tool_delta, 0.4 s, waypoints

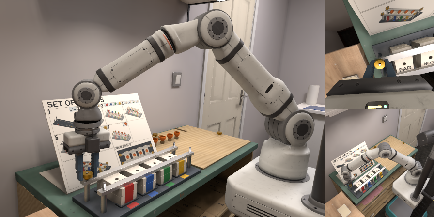R -190 312 622, 0 100 0, 78 0 62, 29. Base. Camera 1286, 1 18 98, 100 -6 0

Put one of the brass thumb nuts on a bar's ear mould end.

R500500500500500611492 B500500500
